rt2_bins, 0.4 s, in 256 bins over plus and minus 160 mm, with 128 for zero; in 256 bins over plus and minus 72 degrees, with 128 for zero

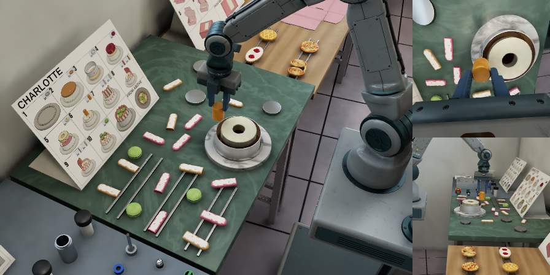R 512 -6 144, 1 0 -100, -100 5 -1, 33. Base. Camera 157 898 1065, 27 -62 -74, -92 -39 -1

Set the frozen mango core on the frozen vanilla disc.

0 85 132 124 127 128 127 183 128 128 128
